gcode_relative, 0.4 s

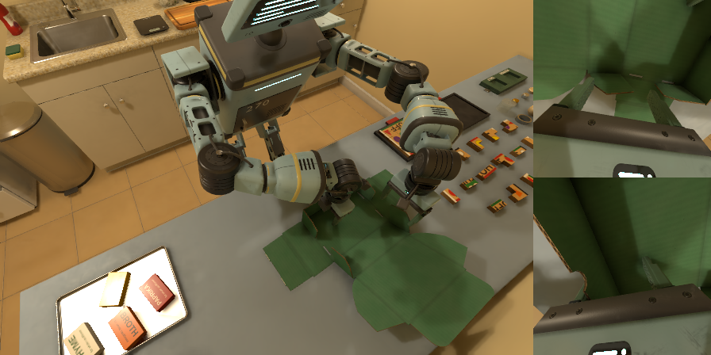R 533 -34 876, -3 1 -100, 100 -1 -3, 69. L 647 122 940, 2 1 -100, -100 -2 -2, 93. Base. Camera 747 -371 1584, -50 27 -82, 50 87 -2

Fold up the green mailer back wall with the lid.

T1 G91 G1 X0.0 Y0.0 Z0.0 A0.0 B0.0 C0.0 S69.3
T2 G91 G1 X-5.5 Y0.1 Z2.0 A0.0 B0.3 C0.3 S92.1
